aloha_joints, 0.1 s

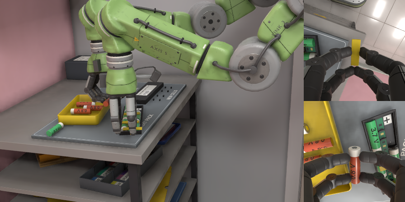R joints -19 2 49 52 53 -135 -105, 502 -36 53, -7 3 -100, -99 8 7, 11, tips 17 -13 129, 18 14 131, -18 14 131, -18 -13 129. L joints -6 -28 52 90 119 149 48, 394 166 62, 0 0 -100, -23 97 0, 7, tips 18 13 146, 18 -10 146, -18 -5 146, -18 5 145. Torso joints 789. Base. Camera 117 1002 425, 23 -92 -32, -97 -23 -5
[-0.099, -0.495, 0.904, 1.566, 2.074, 2.606, 0.833, 0.05, 0.018, 0.013, 0.146, 0.018, -0.010, 0.146, -0.018, -0.005, 0.146, -0.018, 0.005, 0.145, -0.340, 0.039, 0.853, 0.908, 0.932, -2.359, -1.826, 0.09, 0.017, -0.013, 0.129, 0.018, 0.014, 0.131, -0.018, 0.014, 0.131, -0.018, -0.013, 0.129, 0.789, 0.000, 0.000, 0.000]

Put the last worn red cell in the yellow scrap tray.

[-0.099, -0.499, 0.905, 1.569, 2.074, 2.607, 0.832, 0.00, 0.018, -0.007, 0.136, 0.019, 0.019, 0.129, -0.018, 0.022, 0.129, -0.018, -0.020, 0.130, -0.336, 0.307, 0.708, 0.684, 0.894, -2.235, -1.672, 0.00, 0.018, 0.003, 0.118, 0.018, -0.010, 0.114, -0.018, -0.011, 0.114, -0.018, 0.009, 0.114, 0.789, 0.000, 0.000, 0.000]
